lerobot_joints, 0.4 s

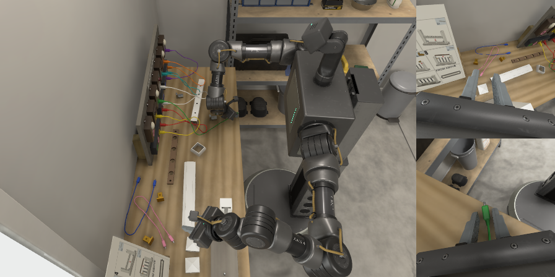R joints 91 4 -140 99 -68 23 133, 354 -246 796, -46 -45 -77, -70 72 0, 26. L joints 148 87 -116 102 -76 16 -93, 491 545 1176, 64 -30 -71, -42 -91 0, 26. Torso joints 734. Base. Camera 399 878 2101, 5 -58 -81, -100 -9 0
{"right_j1.pos": 91.0, "right_j2.pos": 4.2, "right_j3.pos": -139.8, "right_j4.pos": 99.5, "right_j5.pos": -68.5, "right_j6.pos": 22.9, "right_j7.pos": 133.5, "right_grip.pos": 23, "left_j1.pos": 148.3, "left_j2.pos": 87.2, "left_j3.pos": -115.6, "left_j4.pos": 101.8, "left_j5.pos": -76.2, "left_j6.pos": 15.7, "left_j7.pos": -93.3, "left_grip.pos": 24, "t1.pos": 734.3, "forward.pos": 0.0, "left.pos": 0.0, "turn_left.pos": 0.0}

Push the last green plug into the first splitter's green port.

{"right_j1.pos": 91.0, "right_j2.pos": 4.1, "right_j3.pos": -139.8, "right_j4.pos": 99.4, "right_j5.pos": -68.5, "right_j6.pos": 23.0, "right_j7.pos": 133.5, "right_grip.pos": 0, "left_j1.pos": 148.3, "left_j2.pos": 87.2, "left_j3.pos": -115.6, "left_j4.pos": 101.8, "left_j5.pos": -76.2, "left_j6.pos": 15.7, "left_j7.pos": -93.3, "left_grip.pos": 24, "t1.pos": 734.3, "forward.pos": -0.1, "left.pos": 0.0, "turn_left.pos": 0.0}
